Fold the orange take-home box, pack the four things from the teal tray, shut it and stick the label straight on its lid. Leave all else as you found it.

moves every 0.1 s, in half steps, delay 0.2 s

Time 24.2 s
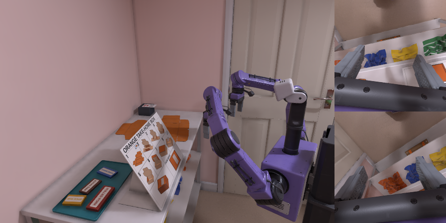C520 R599622558500600500435500424094e678593554 L552632511501600500435500424094e548601431

hold
R500498500 L500498500
R500492500e500492500 L500492500e500492500
R500484500e500484500 L500484500e500484500
R500476500e501476502 L500476500e500476500
R500470500e501468502 L500470500e500470500
R500462500e500460500 L500462500e500460500
R500454500e500454500 L500454500e500454500
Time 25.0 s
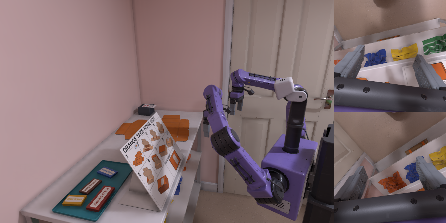C520 R599619558500600500435500424094e678591554 L552630511501600500435500424094e548599431

R502446499e499450498 L500446500e503450501
R502440499e497448495 L500440500e505448502
R500442500e497450495 L500442500e505448502
R500448500e499452498 L502448499e502452499
R500454500e500452500 L500454500e499454498
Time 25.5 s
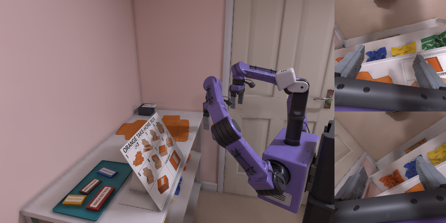C520 R599608559500600500435500424094e678580553 L552618512501600500435501424094e548588431

R500454500e500452500 L500454500e497454499
R500452500e500452500 L500452500e500452500
R500450500e500452500 L500450500e500452500
R500452500e500452500 L500452500e500452500
R500452500e500452500 L500452500e500452500
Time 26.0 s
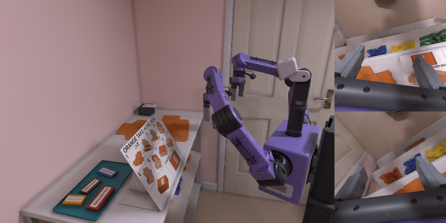C520 R599596559500600500435500424094e678569553 L552607511501600500435500424094e549577432

R500454500e500452500 L500454500e500452500
R500450500e500452500 L500450500e500452500
R500452500e500452500 L500452500e500452500
R499452498e500452500 L500452500e500452500
R500456500e501452502 L500456500e499452498
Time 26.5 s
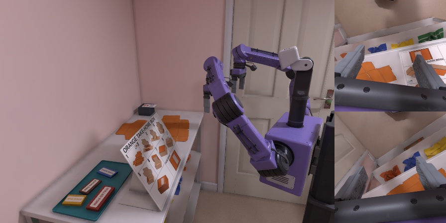C520 R599585559500600500435500424094e678557553 L552595511501600500435500424094e549566432

R500452500e500452500 L500452500e499452498
R500452500e500452500 L500452500e500452500
R500452500e500452500 L502452499e500452500
R500452500e500452500 L502450499e500452500
R502452499e501452502 L500452500e500452500
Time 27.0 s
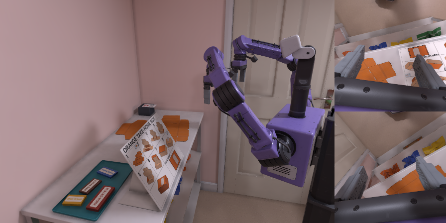C520 R599574559500600500435500424094e678546553 L552584511501600500435501424094e549554432

R502450499e500452500 L500450500e500452500
R500452500e500452500 L500454500e500452500
R500452500e500452500 L500452500e500452500
R500452500e500452500 L500452500e500452500
R500452500e500452500 L500452500e500452500
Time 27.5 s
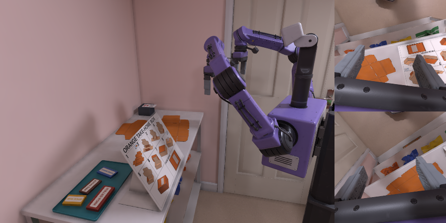C520 R599562559500600500435500424094e678535553 L552572511501600500435500424094e549543432

R500452500e500452500 L500452500e500452500
R500452500e500452500 L500452500e500452500
R500452500e500452500 L500450500e500452500
R500452500e500452500 L500452500e500452500
R500452500e500452500 L500452500e500452500
